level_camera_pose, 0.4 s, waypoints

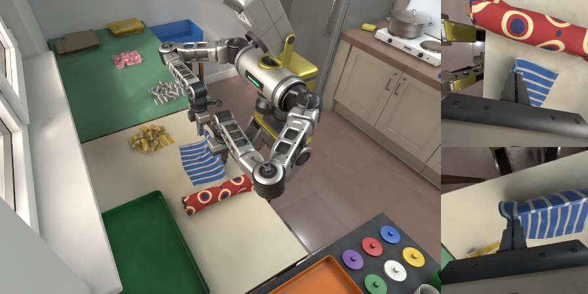R -85 827 900, 0 100 0, 46 0 -89, 1. L 14 832 734, 1 100 0, -89 1 -47, 3. Base. Camera 919, 0 72 70, 100 0 0
R479707475500600500546500411001 L503708434501600500411501453003 B500500500

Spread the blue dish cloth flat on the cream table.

R471707470500600500543500410000 L494708428501600500410501457006
